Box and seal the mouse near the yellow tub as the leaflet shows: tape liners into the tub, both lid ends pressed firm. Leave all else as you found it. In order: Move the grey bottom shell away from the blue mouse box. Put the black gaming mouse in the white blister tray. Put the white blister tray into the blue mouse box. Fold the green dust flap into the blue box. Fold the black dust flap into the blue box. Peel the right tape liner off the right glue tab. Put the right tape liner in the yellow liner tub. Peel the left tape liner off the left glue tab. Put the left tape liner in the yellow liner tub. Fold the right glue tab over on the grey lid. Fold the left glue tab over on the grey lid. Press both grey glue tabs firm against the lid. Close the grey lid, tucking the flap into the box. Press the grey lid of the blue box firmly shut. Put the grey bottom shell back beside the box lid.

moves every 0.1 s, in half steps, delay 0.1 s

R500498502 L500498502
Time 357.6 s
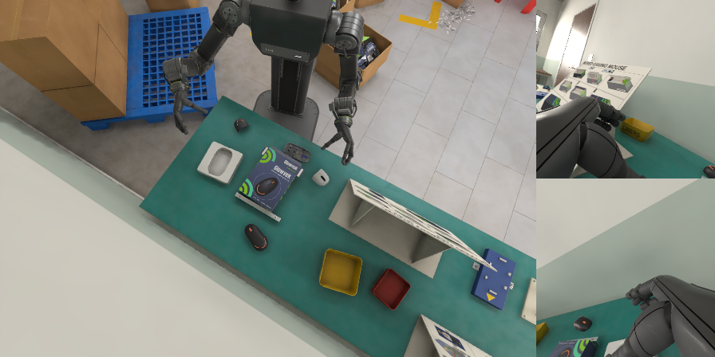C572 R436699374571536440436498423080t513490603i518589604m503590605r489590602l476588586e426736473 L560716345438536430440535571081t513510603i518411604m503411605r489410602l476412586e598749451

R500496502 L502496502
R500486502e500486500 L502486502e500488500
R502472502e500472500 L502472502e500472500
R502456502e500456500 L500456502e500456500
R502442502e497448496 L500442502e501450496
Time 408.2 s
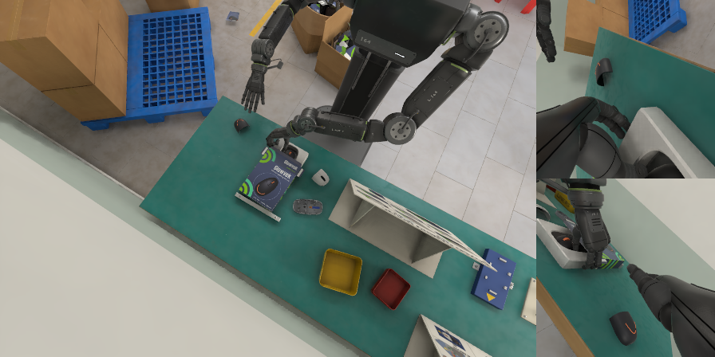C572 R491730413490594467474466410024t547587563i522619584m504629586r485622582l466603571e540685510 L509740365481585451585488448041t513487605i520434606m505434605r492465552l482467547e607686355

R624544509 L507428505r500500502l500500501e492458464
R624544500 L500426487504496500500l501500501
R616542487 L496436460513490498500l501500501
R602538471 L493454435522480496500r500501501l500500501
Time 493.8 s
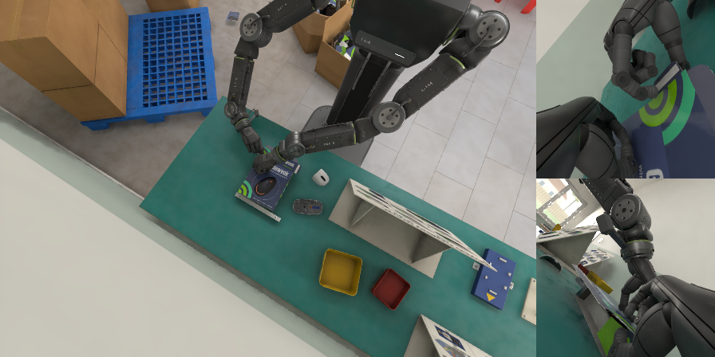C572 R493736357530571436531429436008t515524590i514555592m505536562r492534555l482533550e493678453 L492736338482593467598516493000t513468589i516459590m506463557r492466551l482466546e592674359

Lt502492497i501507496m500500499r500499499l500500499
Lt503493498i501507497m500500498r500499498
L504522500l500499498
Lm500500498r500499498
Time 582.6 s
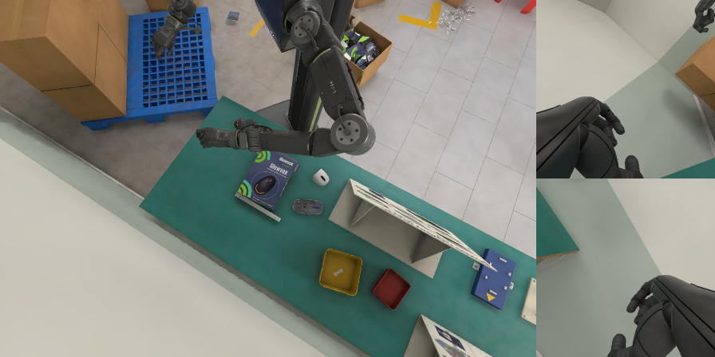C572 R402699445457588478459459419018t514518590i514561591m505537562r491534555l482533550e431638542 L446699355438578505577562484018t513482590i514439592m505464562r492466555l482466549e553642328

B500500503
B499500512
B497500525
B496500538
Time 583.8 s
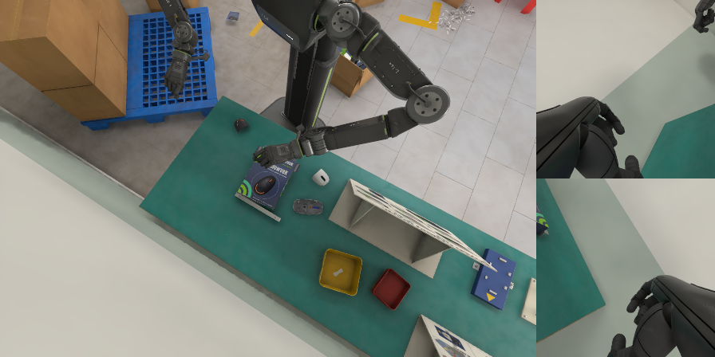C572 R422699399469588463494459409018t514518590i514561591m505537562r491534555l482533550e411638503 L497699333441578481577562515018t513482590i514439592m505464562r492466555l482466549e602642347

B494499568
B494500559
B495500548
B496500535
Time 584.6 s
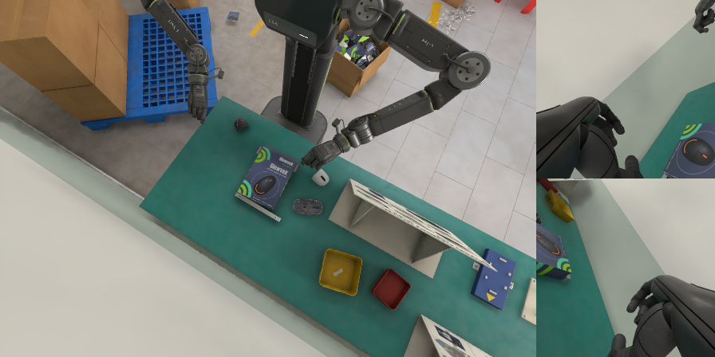C572 R442699376479588457516459410018t514518590i514561591m505537562r491534555l482533550e406638471 L531699330447578467571562533018t513482590i514439592m505464562r492466555l482466549e633642372

hold
hold
hold
hold
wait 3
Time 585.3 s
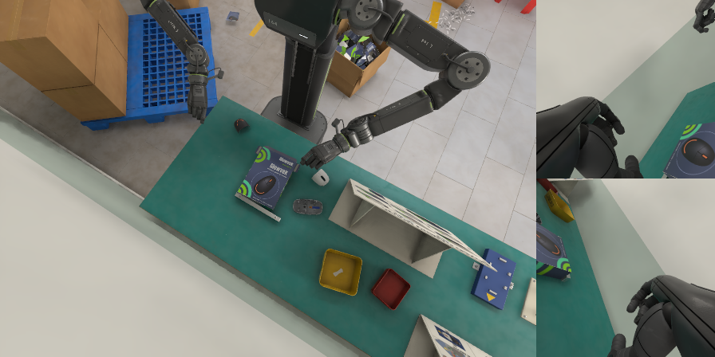C572 R442699376479588457516459410018t514518590i514561591m505537562r491534555l482533550e406638471 L531699330447578467571562533018t513482590i514439592m505464562r492466555l482466549e633642372

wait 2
Le498504501
Le498504501
Le498504501
Le498502501
Le498502501
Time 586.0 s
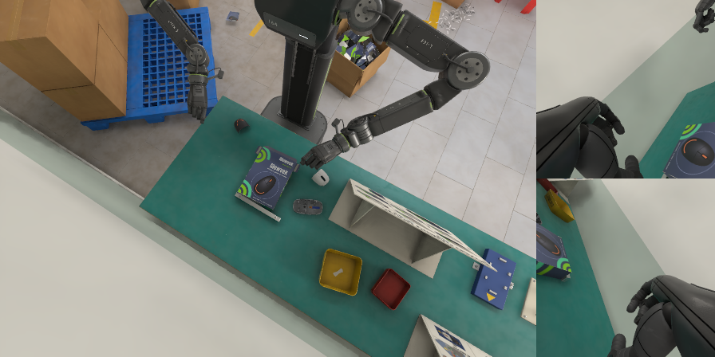C572 R442699376479588457516459410018t514518590i514561591m505537562r491534555l482533550e406638471 L531699330447578467571562533018t513482590i514439592m505464562r492466555l482466549e633643373

Le498504501
Le498504501
Le498504501
Le498504501
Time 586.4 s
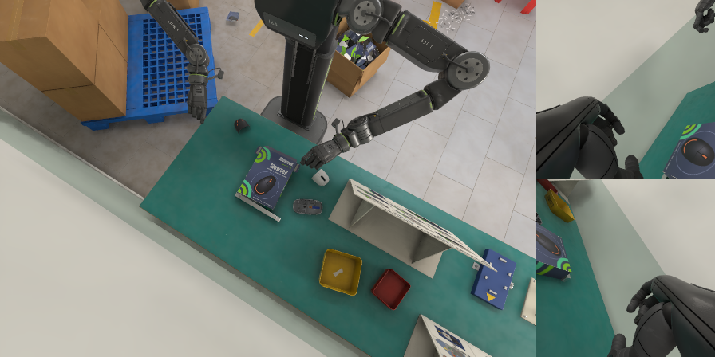C572 R442699376479588457516459410018t514518590i514561591m505537562r491534555l482533550e406638471 L531699330447578467571562533018t513482590i514439592m505464562r492466555l482466549e633643373

R526508494497496495500 L495506509499506503500
R563522483494490487500 L488520517501516506500
R599534470491484482500e510548438 L486536522500524509500e494542501
R616540464488480479500e518560427 L490546525503528510500e494560512
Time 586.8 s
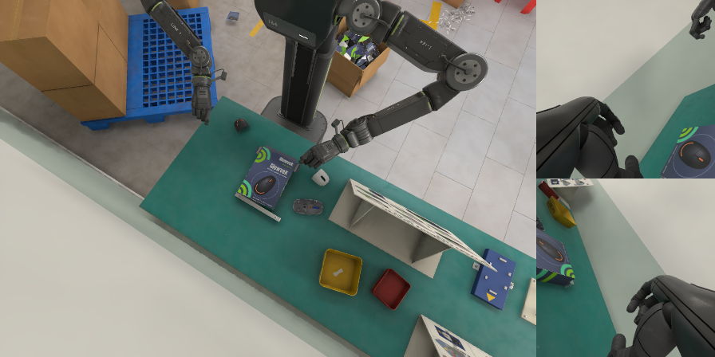C572 R448701374483588455517457411018t514518590i514561591m505537562r491534555l482533550e407640469 L530700332444577470571563530018t513482590i514439592m505464562r492466555l482466549e632644372

R623542461487478477500 L492552526503528510500
R624542463486478476500e531576430 L491554528503530510500
R622542464486478476500 L486550527501530511500
R616542464487480477500 L483554526503532512500e371410373
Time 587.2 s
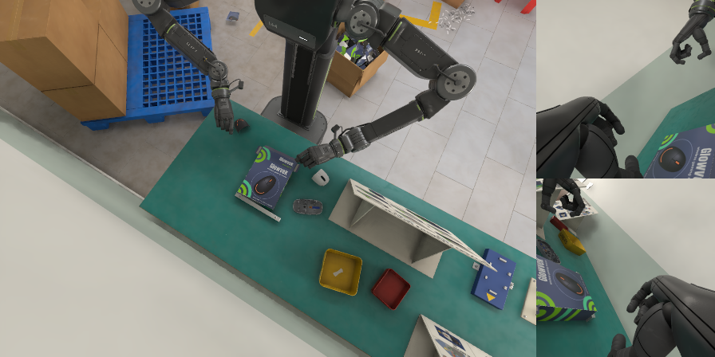C572 R471709366503585447522448417018t514518590i514561591m505537562r491534555l482533550e411654454 L527708337436573479571568520018t513482590i514439592m505464562r492466555l482466549e629651370

R603554471491482480500 L488566521504532509500e364430379
R580566477492486484500 L501580511e370452391
R553572486 L517576494496520495500e390466419
R530576492 L519564489e423490450
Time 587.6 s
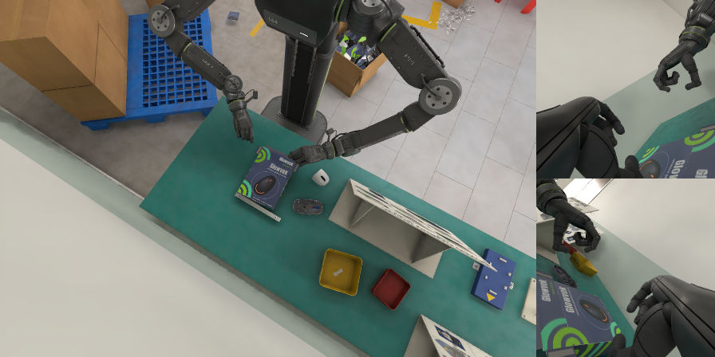C572 R485717362515582444523443421018t514518590i514561591m505537562r491534555l482533550e418663448 L523717341429569488568572514018t513482590i514439592m505464562r492466555l482466549e617646358

R515562499 L504544500e461514479
R506536504497500499500 Le480516492
R502514504 L500510504502502499500e494508496
Le497504499
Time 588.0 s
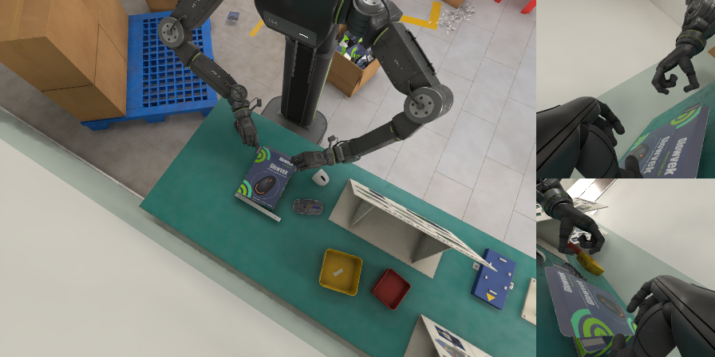C572 R488727361516581443523441423018t514518590i514561591m505537562r491534555l482533550e423673447 L524724340430571489570571510018t513482590i514439592m505464562r492466555l482466549e607646352

R498500501 Le497502499
Le500502500
Le500502500
Le500502500
Le500502500
Le497500499
Le497500499
L499498503501500497500
L497498504504498485500
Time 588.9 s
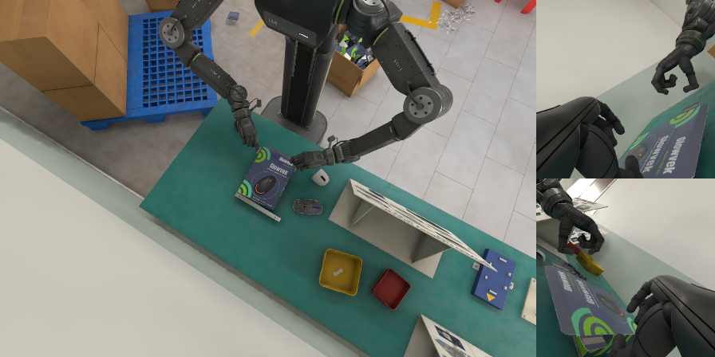C572 R488727361516581443523441423018t514518590i514561591m505537562r491534555l482533550e423673447 L524725340430571489570571510018t513482590i514439592m505464562r492466555l482466549e606646352

L499498503507494472500
L500498500510492464500e535482517
L502498499510492460500
L502498499510492460500e537496522
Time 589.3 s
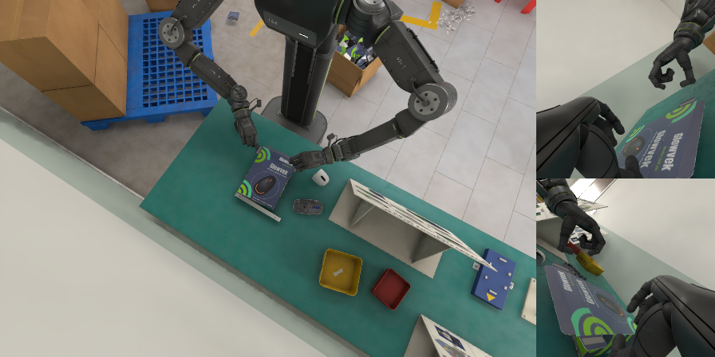C572 R488727361516581443523441423018t514518590i514561591m505537562r491534555l482533550e423673447 L524725340440579489578561514018t513482590i514439592m505464562r492466555l482466549e609643353

L500498500507490459500
L499500503509490458500
L496498506510492460500e485470487
L496498506510494460500e459452471
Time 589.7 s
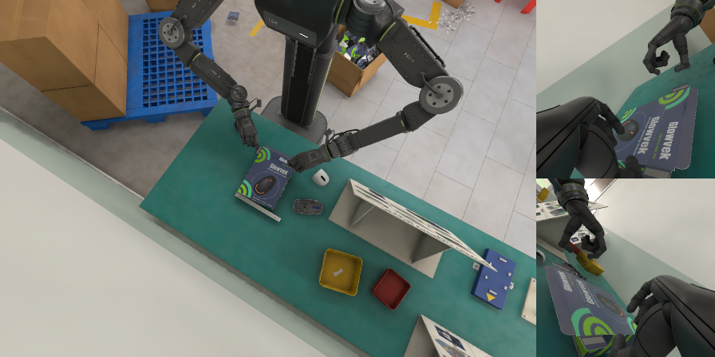C572 R488727361516581443523441423018t514518590i514561591m505537562r491534555l482533550e423673447 L525726340461592491589540522018t513482590i514439592m505464562r492466555l482466549e614642356

L497498504509494463500e458456472
L501500502507496472500
L504500503
L504500503501498493500
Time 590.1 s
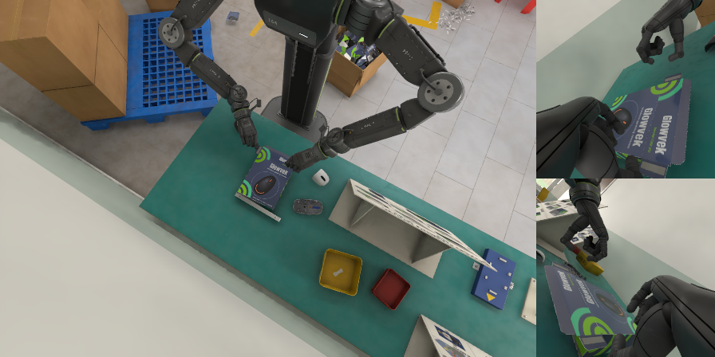C572 R488727361516581443523441423018t514518590i514561591m505537562r491534555l482533550e423673447 L525726340481598495594520527018t513482590i514439592m505464562r492466555l482466549e609636352

hold
hold
hold
Le505510502
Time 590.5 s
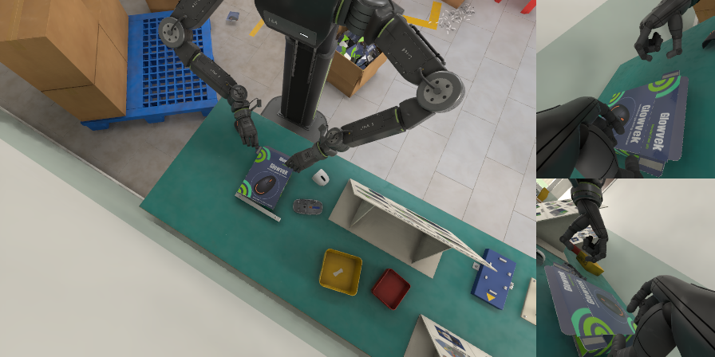C572 R488727361516581443523441423018t514518590i514561591m505537562r491534555l482533550e423673447 L526726340484599495595517528018t513482590i514439592m505464562r492466555l482466549e608634351

Re499500498 Le518520509
Le525530515
Le526536517
Le526532517
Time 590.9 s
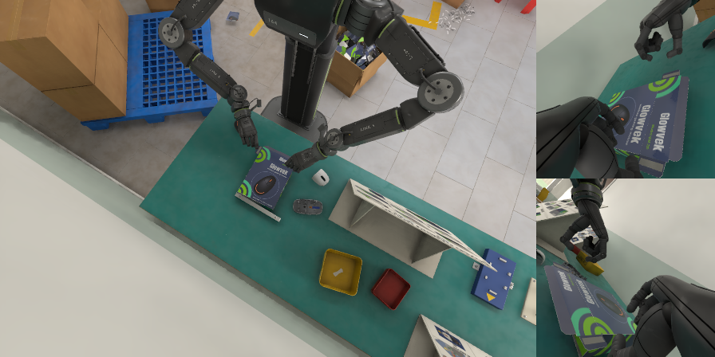C572 R488727361516581443523441423018t514518590i514561591m505537562r491534555l482533550e423673447 L525726340484599495595517528018t513482590i514439592m505464562r492466555l482466549e610637353

Le527534518
Le525536519
Le523540520
Le524540522
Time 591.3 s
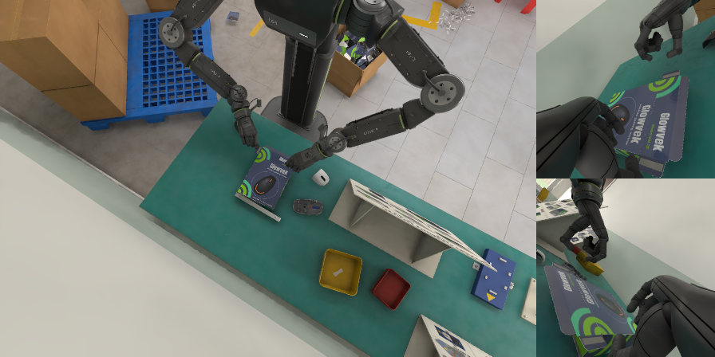C572 R488727361516581443523441423018t514518590i514561591m505537562r491534555l482533550e423673447 L525726340484599495595517528018t513482590i514439592m505464562r492466555l482466549e614642356

L499498503e522542523
Le520542524
Le517540523
Le517544525
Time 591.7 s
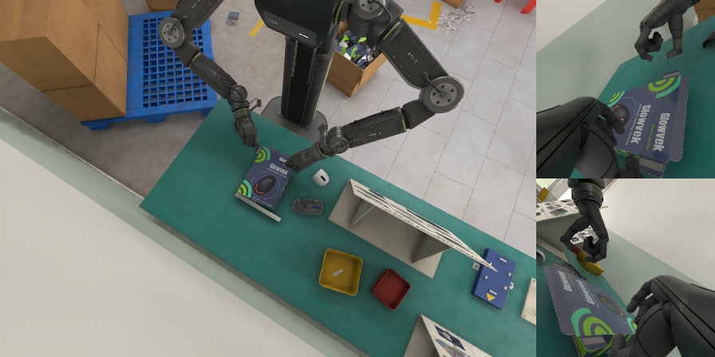C572 R488727361516581443523441423018t514518590i514561591m505537562r491534555l482533550e423673447 L525726340484599496595517528018t513482590i514439592m505464562r492466555l482466549e618649359

Le516548528
Le515550531
Le513550532
L501498502
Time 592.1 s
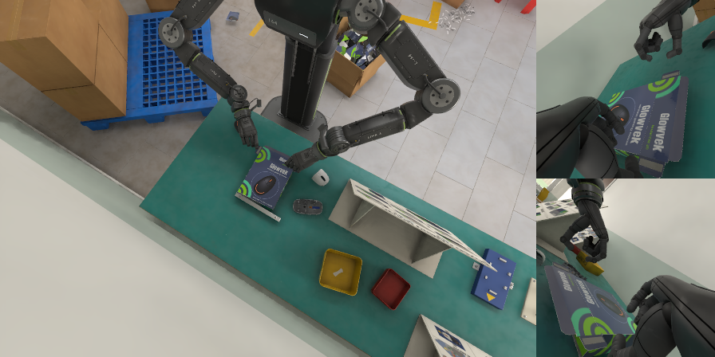C572 R488727361516581443523441423018t514518590i514561591m505537562r491534555l482533550e423673447 L525726340484599496595517528018t513482590i514439592m505464562r492466555l482466549e621656364

hold
L500498500498500501500
hold
hold
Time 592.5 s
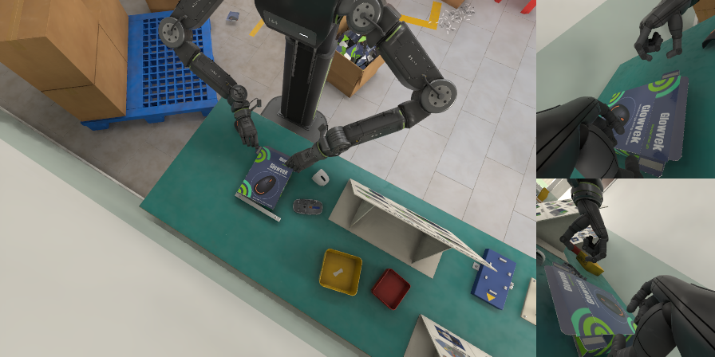C572 R488727361516581443523441423018t514518590i514561591m505537562r491534555l482533550e423673447 L526726340484599495595517528018t513482590i514439592m505464562r492466555l482466549e622660367

hold
Le500510504
Le501520511
Le503534521
L500498504e504548531
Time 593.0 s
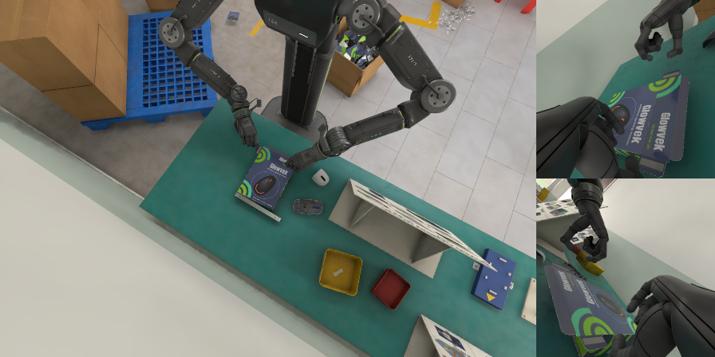C572 R488727361516581443523441423018t514518590i514561591m505537562r491534555l482533550e423673447 L526726340483598495595517528018t513482590i514439592m505464562r492466555l482466549e622662367

Le500558538
Le499566545
Le493574550
Le486582558
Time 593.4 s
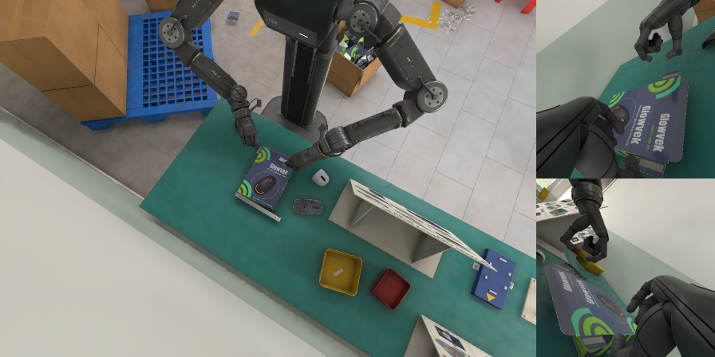C572 R488727361516581443523441423018t514518590i514561591m505537562r491534555l482533550e423673447 L525726340483598495595517528018t513482590i514439592m505464562r492466555l482466549e623670373

Le476588565
Le468588567
hold
Le482536527
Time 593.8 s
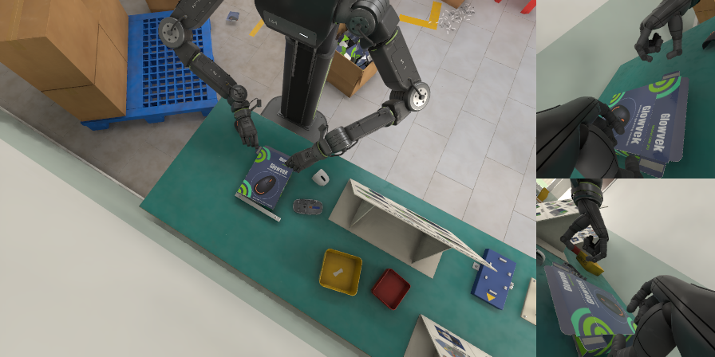C572 R488727361516581443523441423018t514518590i514561591m505537562r491534555l482533550e423673447 L526726340483598495594518528018t513482590i514439592m505464562r492466555l482466549e619686385

hold
hold
hold
R501524502 L499500503497504512500
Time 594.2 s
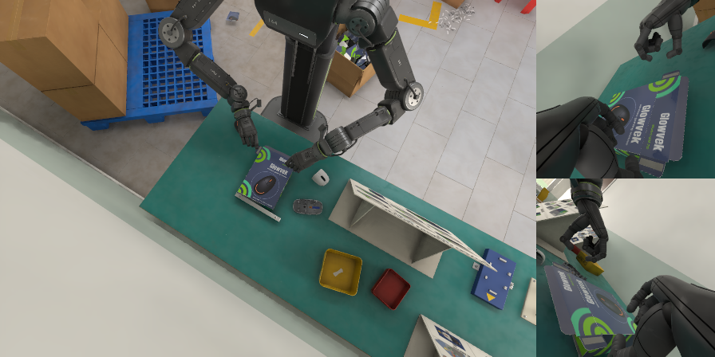C572 R488727361516581443523441423018t514518590i514561591m505537562r491534555l482533550e423673447 L526726340483599495594517528018t513482590i514439592m505464562r492466555l482466549e618688387

R503546501 L499502503495508527500
R507562497 L501504502491510537500
R514558493 L502506504491510542500
R525538488e531526481 L503506501491508542500
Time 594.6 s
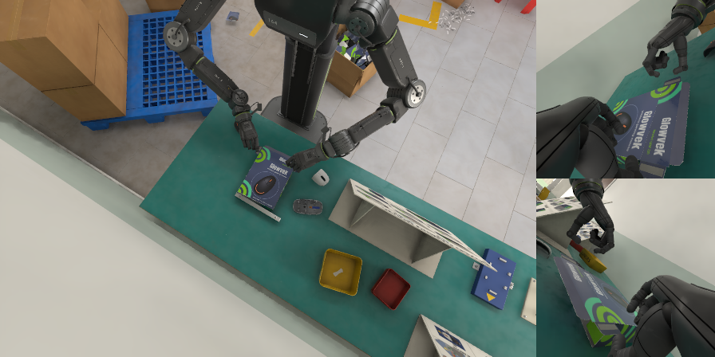C572 R489736360517581443523441423018t514518590i514561591m505537562r491534555l482533550e427679448 L525726340466594493591534522018t513482590i514439592m505464562r492466555l482466549e621687390

R533518482 L501508502491508542500
R537502480505500502500 L500508500491508542500
R535496481513500505500 L500506500491508542500
R524494486526500508500 L500506500491508542500
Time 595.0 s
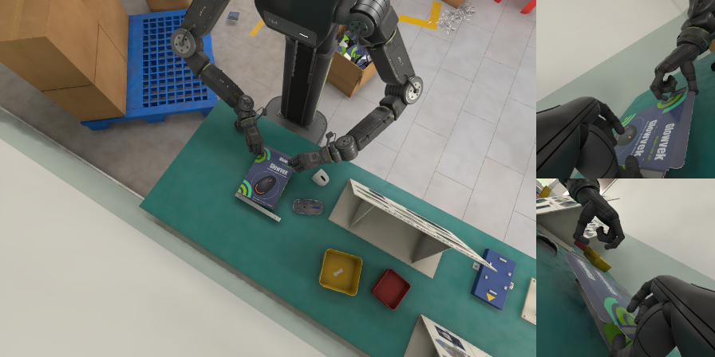C572 R494738357516582444523442422018t514518590i514561591m505537562r491534555l482533550e430681444 L524727340447584491583554516018t513482590i514439592m505464562r492466555l482466549e620690395

R515494490536500510500 L498504501490508540500
R506496495541500511500 L499504503491506528500
R504496498544500512500
R504498498544500514500
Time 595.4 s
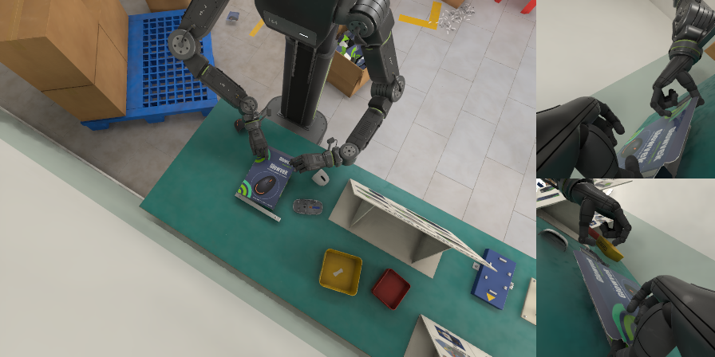C572 R497738356512591461526459412018t514518590i514561591m505537562r491534555l482533550e431674434 L524728340430571490570570510018t513482590i514439592m505464562r492466555l482466549e612699404

R502496499544500512500
R500498500531500509500e523428440
hold
Rt500503500i500499501
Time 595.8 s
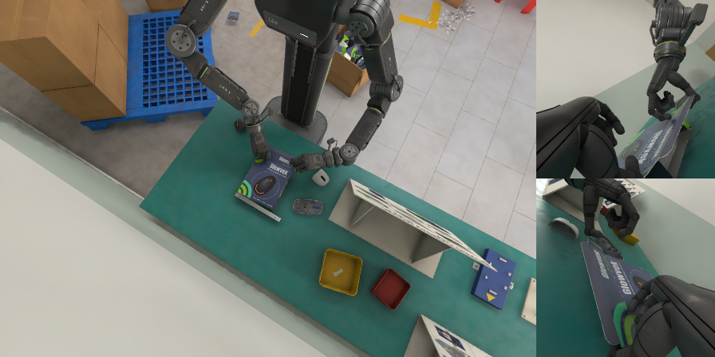C572 R497737356506598481527480406019t514517590i514562590m505537562r491534555l482533550e434660422 L524728340430571490570571510018t513482590i514439592m505464562r492466555l482466549e611700404

Rt500505499i501496500m500500498r500500498l500500498
Rt500508498i501494499m500500497l501500498
Rr500500497l501500498
Rm500500497l501500498
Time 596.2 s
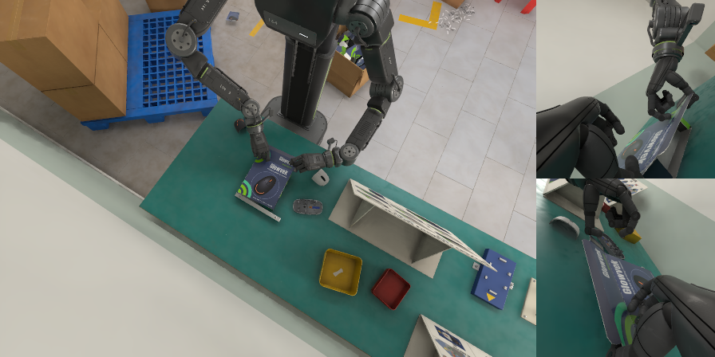C572 R496737356505598482527482406015t515520590i514561590m505537560r491534554l482533548e435658420 L524728340430571490570571510018t513482590i514439592m505464562r492466555l482466549e611700404

Rt499504499i500496500r500500498
Rt499502500i500497501m500500497r500500498l500500498
Rt499500500i500498501r500500498
Rt499499500i500500501m500500498r500501498l500501498 L498502501
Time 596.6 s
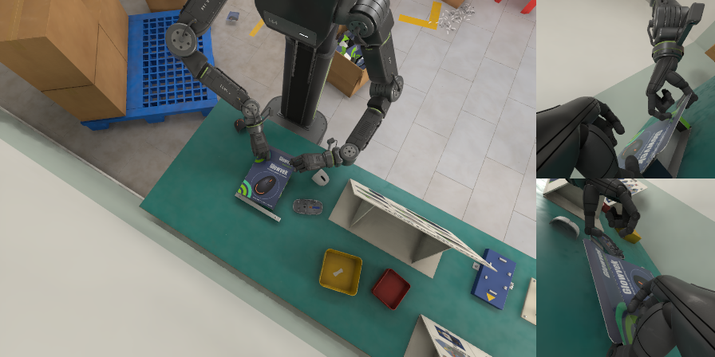C572 R496737356505598482527482406014t515521590i514560590m505537557r492533551l482533546e435657420 L524728340430571490570571510018t513482590i514439592m505464562r492466555l482466549e611700404

Rt499499500l500501499 L500510500
Ri500501501m500500501r500501500l500500501 L501518502
Rm500500503r500500502 L501524502500498500500
Rt499499501m500500503l501500502 L499524503
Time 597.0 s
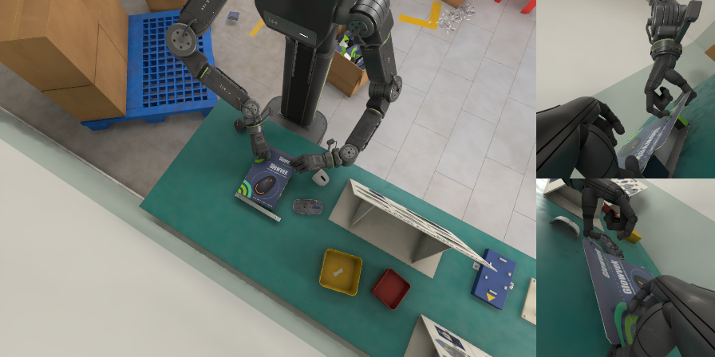C572 R496737356505598483527482406016t515520590i514560589m505537556r492534550l482534546e435658420 L524730340430571490570571510018t513482590i514439592m505464562r492466555l482466549e611701404

Rt499499500m500500503r500500502l501500502 L495524503
Ri499501502r500500502 L487522506
Rm500500502 L483516510
Rt499502500i500500502m500500501 L480510514t501500500
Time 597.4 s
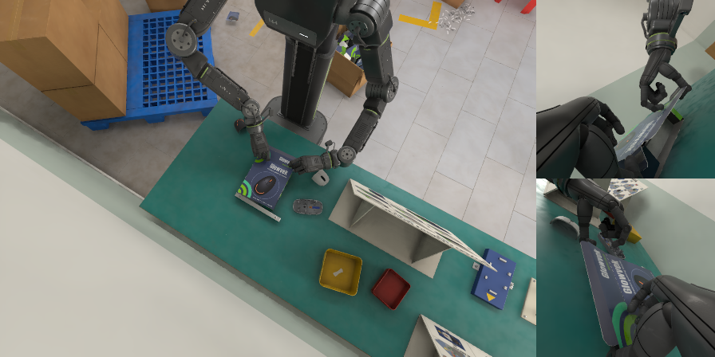C572 R497737356505598483527482406018t515518590i514560590m505537560r492534553l482533548e435658420 L523734340430571489570571510018t513482590i514439592m505464562r492466555l482466549e608702405

Ri500500501m500500499r500500499 L478500515
Rm500500498l500500499 L479494512
Rr500500498 L486492509
L494496505501500497500
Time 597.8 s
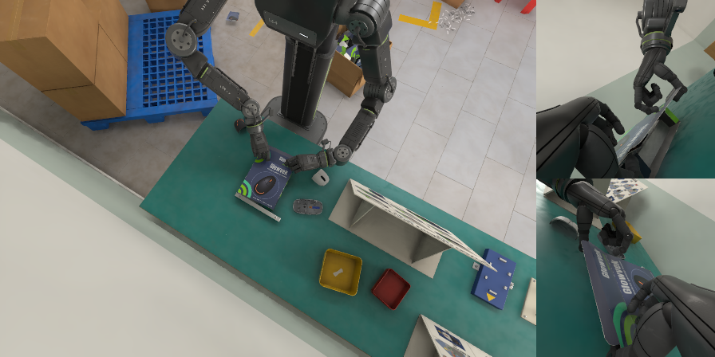C572 R496737356505598483527482406017t515518591i514560590m505537559r492534552l482533547e435657420 L519734342430571489570571510018t514482590i514439592m505464562r492466555l482466549e607703406

L497500504504496485500
L497502504506494471500t500500501
Rr500500501 L497504504509492463500e553450444
Ri500501502 L497504504509492458500
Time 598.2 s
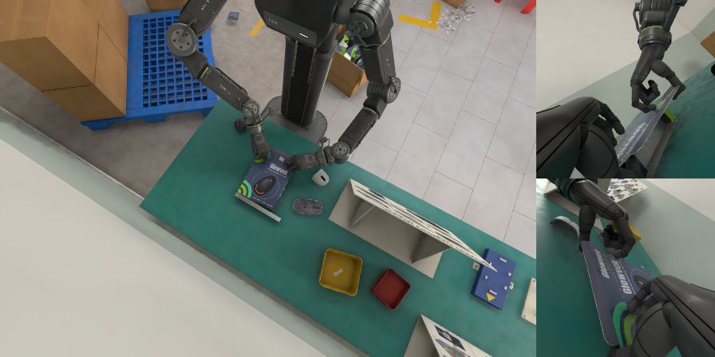C572 R496737356505598483527482406017t515518591i514560590m505537558r492534551l482533547e435657420 L519735343438578490576563513018t514482591i514439592m505464562r492466555l482466549e609701404

Rt499501500m500500501 L499504503510490460500
Rl500500501 L497502504508490461500t500500499
L497504504508490461500
Rr500500501 L496504502508490461500
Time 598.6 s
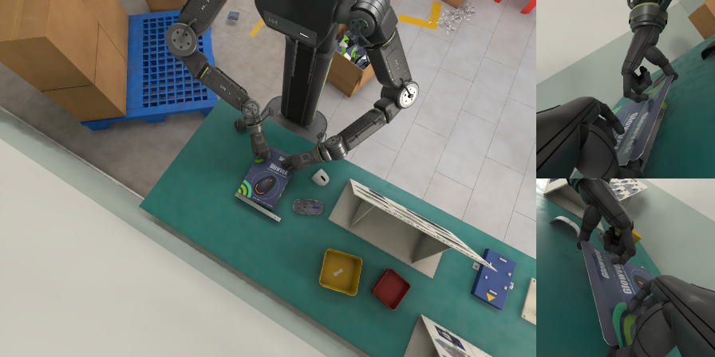C572 R496737356505598483527482406017t515518591i514560590m505537559r492534552l482533547e435657420 L519736343458590492588543521018t514482591i514439592m505464562r492466555l482466549e617692392

L497506499509490458500
Rm500500501 L497504499508490461500
hold
hold
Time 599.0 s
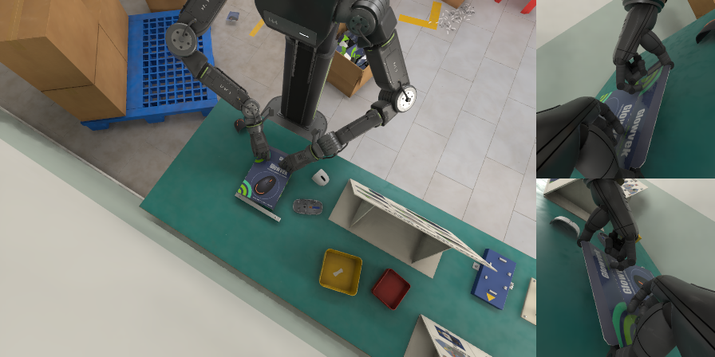C572 R496737356505598483527482406017t515518591i514560590m505537560r492534553l482533548e435657420 L520737343481598495594519527018t514482590i514439590m505464562r492466555l482466549e613692388

hold
hold
R500504500485500496500 Li500501502
R501506502470502492500r500500501l500500501 Lt500499500
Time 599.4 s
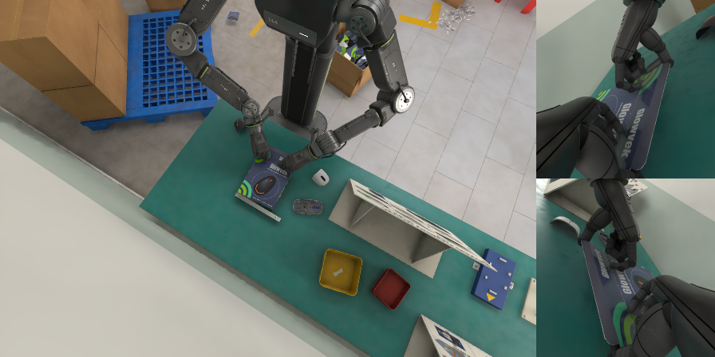C572 R496737356505598482527482406017t515518591i514560590m505537560r492534553l482533548e435657420 L520737343483598495594518528018t514482590i514439590m505464562r492466555l482466549e613692388

R499508503457504489500
R498508505454504487500t499500499
R487506511456504488500t500501499m500500501
R476504518459502489500t500499500 Li499500502
